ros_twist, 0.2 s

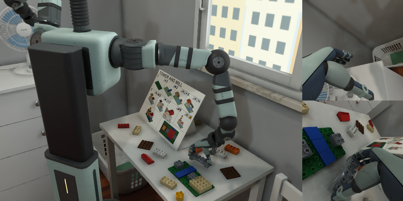R 172 -461 42, 1 1 -100, 33 94 1, 81, tips 13 -12 103, 18 92 103, 4 92 104, -11 86 102. L 276 427 466, 0 0 -100, -100 0 0, 81, tips 13 10 103, 18 -89 104, 3 -90 105, -11 -90 102. Base. Camera -792 -671 792, 82 38 -43, 41 -91 -1

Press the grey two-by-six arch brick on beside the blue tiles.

right_twist: {linear: {x: -0.136, y: 0.080, z: 0.044}, angular: {x: -0.02, y: 0.00, z: -0.84}}
right_gripper: {position: 0.076}
right_thumb: {thumb_x: 0.000, thumb_y: 0.000, thumb_z: 0.000}
right_index: {index_x: 0.000, index_y: 0.000, index_z: 0.000}
right_middle: {middle_x: -0.004, middle_y: -0.006, middle_z: -0.001}
right_ring: {ring_x: 0.008, ring_y: -0.004, ring_z: -0.002}
left_twist: {linear: {x: -0.002, y: -0.001, z: 0.001}, angular: {x: 0.00, y: 0.00, z: 0.00}}
left_gripper: {position: 0.081}
left_thumb: {thumb_x: 0.000, thumb_y: 0.000, thumb_z: 0.000}
left_index: {index_x: 0.000, index_y: 0.000, index_z: 0.000}
left_middle: {middle_x: 0.000, middle_y: 0.000, middle_z: 0.000}
left_ring: {ring_x: 0.000, ring_y: 0.000, ring_z: 0.000}
cmd_vel: {linear: {x: 0.000, y: 0.000}, angular: {z: 0.00}}
